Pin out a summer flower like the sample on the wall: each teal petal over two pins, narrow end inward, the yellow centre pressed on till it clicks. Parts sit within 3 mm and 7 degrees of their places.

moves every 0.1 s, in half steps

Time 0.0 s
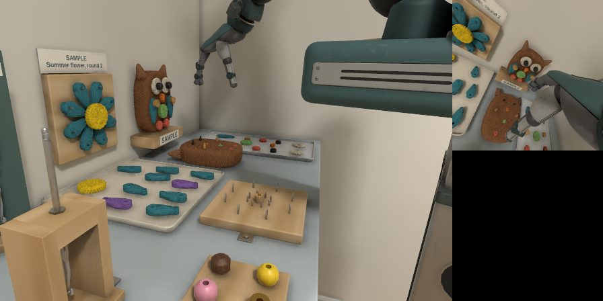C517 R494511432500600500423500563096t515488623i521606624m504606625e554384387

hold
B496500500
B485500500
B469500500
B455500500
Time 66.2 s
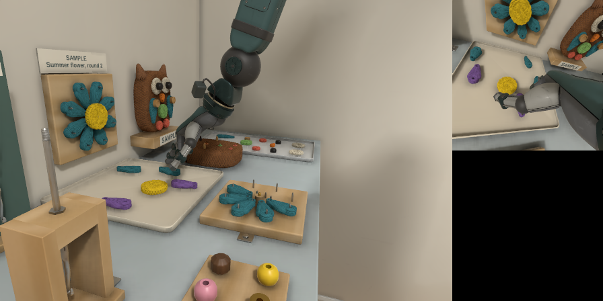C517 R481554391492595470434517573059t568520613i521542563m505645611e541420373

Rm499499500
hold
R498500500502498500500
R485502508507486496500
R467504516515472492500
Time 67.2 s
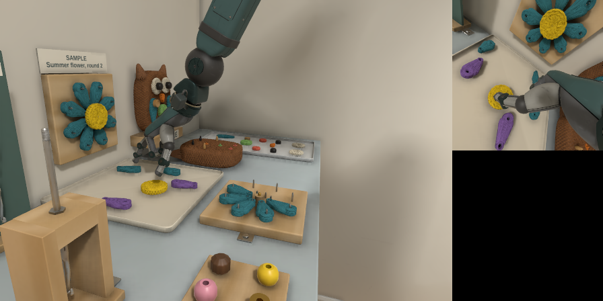C517 R467557399510599492411513543058t568520613i521542563m504644611e536429374

R484510510506490499500
R493514504502496500500
R498514500
R500512500
R502508500
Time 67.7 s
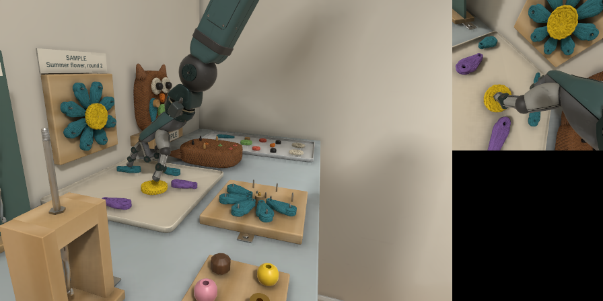C517 R465560400511599495409512539058t568520613i521542563m504644611e535433375

R512506491500498500500
R521504483
R525502477m501496503
R525502477500498498500m501494505
R515496486m502493506
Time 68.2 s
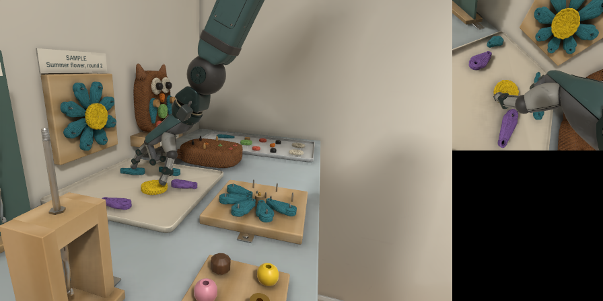C517 R469560396510599496408511538059t568520613i521542563m504645610e535430373

R507490494m502492506
R501482498m501493505
R500478498m500497502
R500482500m499504498
Rm499506496
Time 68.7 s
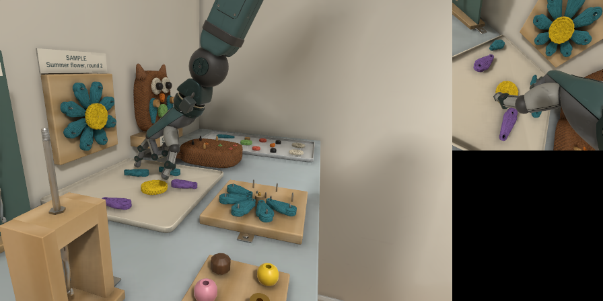C517 R470557396511599496408512537055t568520613i521542563m505638615e537427372

Rm499505496
hold
R497500497
R491500478500496500500
R481500455500490500500
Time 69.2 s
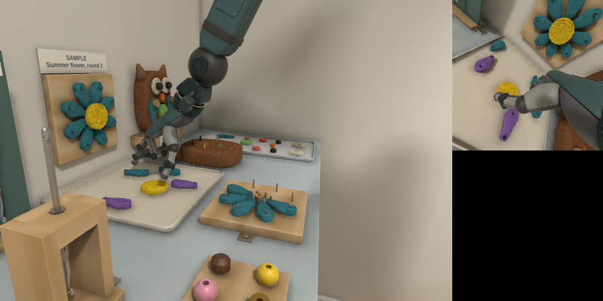C517 R470556394511599495408512536058t568520613i521542563m504644611e537427372

R468498425500484500500
R457498405500480500500
R452500394500478500500
R452502394500480500500
R462504417500484500500
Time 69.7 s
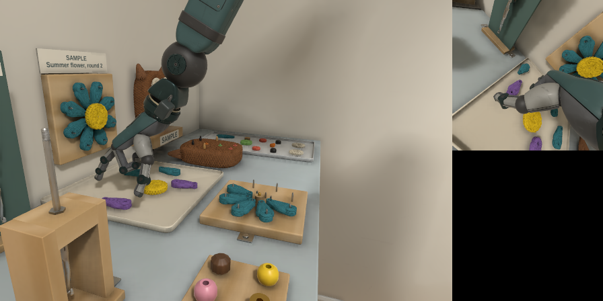C517 R459556372512599498403512521058t568520613i521542563m504644611e532429360

R474506442500490500500
R485508464500494500500
R491508480
R495512489
R499514494
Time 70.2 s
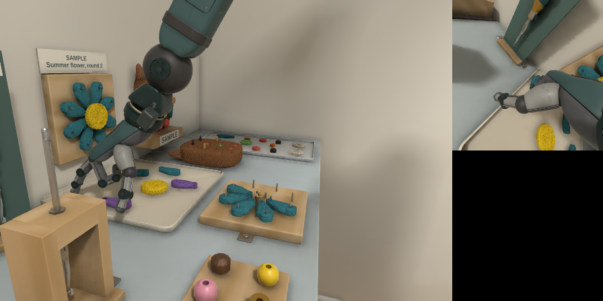C517 R456558363512599498402513515058t568520613i521542563m504644611e530432356

R500512498
R500508502
R508504506
R515504513500502500500m500498502
R522502522500504500500m499497503
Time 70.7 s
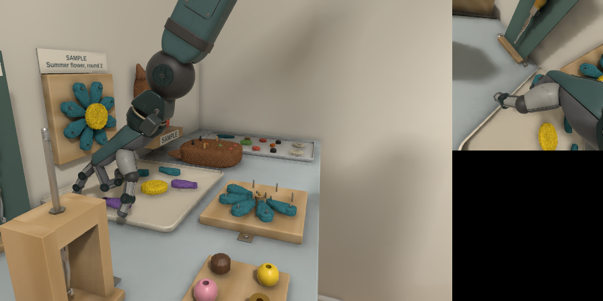C517 R457560364512599498402512516059t568520613i521542563m505645609e530433356

R529502526500506498500m498495504
R533502527500506498500m498494505
R537502524500506498500m497493505
R542504521500506498500m498493505
R545504518500506498500
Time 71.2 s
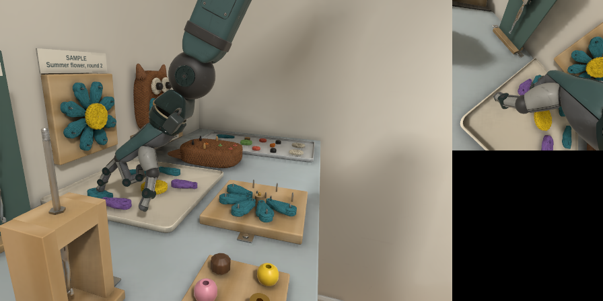C517 R465560370511599498403511520058t568520613i521542563m503643612e532429360

R547504516499506496500m500496503
R544504512499506496500m501498502
R537504510m502499501
R529504510m501500501
R516498506499502496500
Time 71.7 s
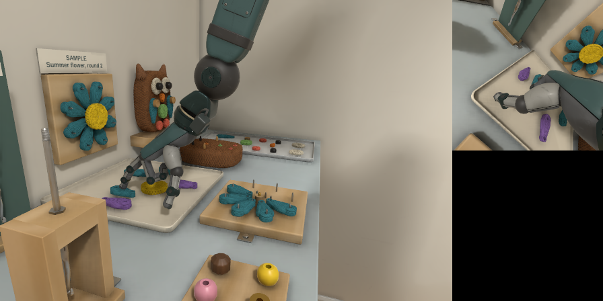C517 R474560373511599498403511523059t568520613i521542563m506645610e534425362

R507488502m499498502
R502472501m498496503
R500460502m498497501
R500468500m499500499
R500486500m500502498
